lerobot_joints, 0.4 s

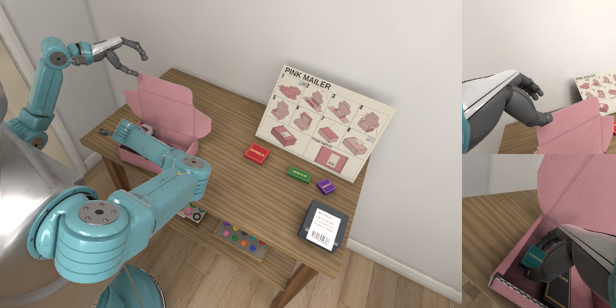R joints 65 4 -91 83 23 -67 87, 485 93 24, -2 17 -98, 99 12 0, 49, tips 16 15 124, 21 79 125, 4 79 125. L joints 37 13 -8 120 33 -72 34, 563 111 325, 39 -63 -67, -88 -4 -47, 43, tips 15 -18 125, 21 -76 126, 4 -76 125. Torso joints 320. Base. Camera -11 -474 841, 60 25 -76, 47 -88 8
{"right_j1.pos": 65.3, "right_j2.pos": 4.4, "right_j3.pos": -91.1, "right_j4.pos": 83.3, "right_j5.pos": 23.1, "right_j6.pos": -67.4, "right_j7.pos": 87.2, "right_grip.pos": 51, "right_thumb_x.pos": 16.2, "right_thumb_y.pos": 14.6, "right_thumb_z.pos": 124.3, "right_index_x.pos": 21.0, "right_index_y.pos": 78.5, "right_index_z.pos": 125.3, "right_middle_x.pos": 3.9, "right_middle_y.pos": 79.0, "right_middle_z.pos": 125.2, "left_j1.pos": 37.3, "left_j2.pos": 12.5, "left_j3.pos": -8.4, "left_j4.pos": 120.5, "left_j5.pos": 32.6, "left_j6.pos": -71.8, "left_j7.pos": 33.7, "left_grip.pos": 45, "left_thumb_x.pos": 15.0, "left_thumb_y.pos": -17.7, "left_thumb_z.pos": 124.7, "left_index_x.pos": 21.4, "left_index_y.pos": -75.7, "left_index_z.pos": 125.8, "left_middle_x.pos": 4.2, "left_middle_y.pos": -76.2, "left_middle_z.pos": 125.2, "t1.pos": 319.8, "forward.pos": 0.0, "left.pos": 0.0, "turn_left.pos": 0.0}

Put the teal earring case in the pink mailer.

{"right_j1.pos": 64.8, "right_j2.pos": 4.2, "right_j3.pos": -91.2, "right_j4.pos": 82.7, "right_j5.pos": 22.7, "right_j6.pos": -66.9, "right_j7.pos": 87.3, "right_grip.pos": 58, "right_thumb_x.pos": 16.0, "right_thumb_y.pos": 10.5, "right_thumb_z.pos": 124.4, "right_index_x.pos": 21.1, "right_index_y.pos": 81.2, "right_index_z.pos": 125.5, "right_middle_x.pos": 3.9, "right_middle_y.pos": 83.4, "right_middle_z.pos": 125.4, "left_j1.pos": 37.4, "left_j2.pos": 12.5, "left_j3.pos": -8.4, "left_j4.pos": 120.4, "left_j5.pos": 32.6, "left_j6.pos": -71.8, "left_j7.pos": 33.7, "left_grip.pos": 45, "left_thumb_x.pos": 15.2, "left_thumb_y.pos": -17.4, "left_thumb_z.pos": 124.7, "left_index_x.pos": 21.4, "left_index_y.pos": -75.8, "left_index_z.pos": 125.7, "left_middle_x.pos": 4.3, "left_middle_y.pos": -76.3, "left_middle_z.pos": 125.1, "t1.pos": 319.9, "forward.pos": 0.0, "left.pos": 0.2, "turn_left.pos": 0.0}
